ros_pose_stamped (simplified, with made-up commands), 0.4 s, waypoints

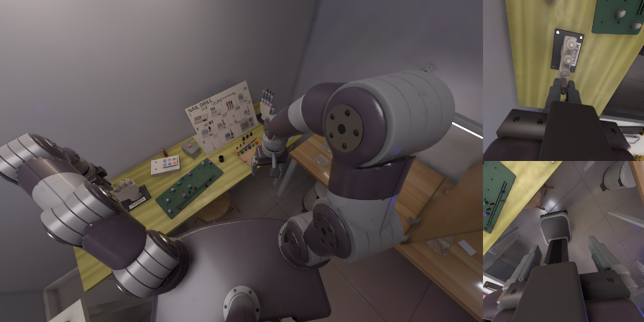R 316 -149 1115, 0 0 -100, 0 -100 0, 94. L 408 529 967, 0 0 -100, -86 -50 0, 15. Base. Camera 11 -8 1675, 54 -8 -84, -14 -99 0
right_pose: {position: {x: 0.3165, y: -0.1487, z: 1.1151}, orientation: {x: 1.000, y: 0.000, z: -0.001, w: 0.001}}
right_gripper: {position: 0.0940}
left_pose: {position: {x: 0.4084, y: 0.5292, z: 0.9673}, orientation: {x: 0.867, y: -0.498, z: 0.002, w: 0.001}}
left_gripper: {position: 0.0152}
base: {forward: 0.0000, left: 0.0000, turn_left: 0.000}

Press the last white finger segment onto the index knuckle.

right_pose: {position: {x: 0.3164, y: -0.1488, z: 1.1151}, orientation: {x: 1.000, y: 0.000, z: 0.000, w: 0.000}}
left_pose: {position: {x: 0.4082, y: 0.5287, z: 0.9422}, orientation: {x: 0.867, y: -0.498, z: 0.002, w: 0.001}}
left_gripper: {position: 0.0000}
